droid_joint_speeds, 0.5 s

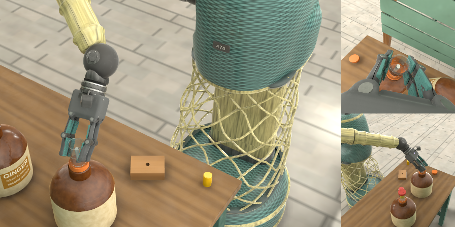R joints 131 32 48 111 67 44 82, 844 -77 1013, 70 13 -70, 17 -98 -1, 37. Torso joints 536. Camera 1518 570 1970, -64 -37 -67, -51 86 2

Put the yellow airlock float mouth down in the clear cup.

[0.01, 0.01, 0.00, 0.01, 0.00, 0.00, 0.00, 0.44, 0.001]
